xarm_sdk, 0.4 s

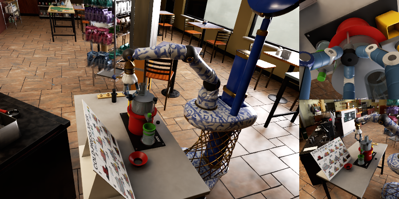R 611 -40 273, -6 -2 -100, -79 -60 6, 25, tips 0 -19 146, 18 10 146, -19 11 147. Base. Camera 924 1011 878, -34 -80 -50, -94 34 9
arm.set_servo_cartesian([611.4, -40.4, 273.4, 176.5, 1.2, -52.8])
arm.set_gripper_position(149)
arm.move_thumb(0.0, -19.5, 146.1)
arm.move_index(17.7, 9.7, 146.0)
arm.move_middle(-18.9, 10.9, 147.2)
base.move(0.0, 0.0, 0.0)

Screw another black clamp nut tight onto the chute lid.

arm.set_servo_cartesian([610.6, -40.7, 273.5, 178.6, 3.7, -3.0])
arm.set_gripper_position(177)
arm.move_thumb(0.0, -22.1, 145.1)
arm.move_index(19.2, 9.7, 145.0)
arm.move_middle(-19.7, 12.9, 146.2)
base.move(-0.2, 0.1, 0.0)
